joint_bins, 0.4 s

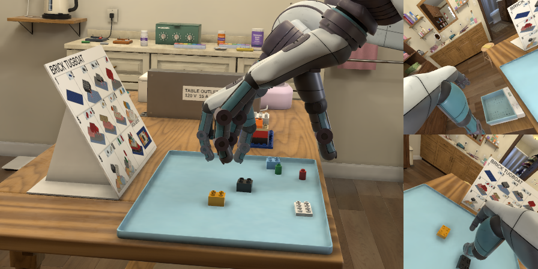R joints 134 21 -97 105 59 -77 82, 748 126 90, 1 1 -100, 99 14 1, 22, tips 22 29 153, 22 87 155, 8 54 93. L joints 105 98 -51 123 76 -78 46, 582 542 216, 0 0 -100, -94 -33 0, 119, tips 22 14 152, 30 -130 154, 6 -130 154. Torso joints 284. Base. Camera 458 1436 438, 24 -94 -23, -97 -26 4

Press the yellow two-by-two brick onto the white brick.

120 104 126 112 120 127 138 48 128 128 128 128 128 128 128 128 128 127 128 127 128 127 129 129 255 128 128 128 128 128 128 128 128 128 131 128 128 128
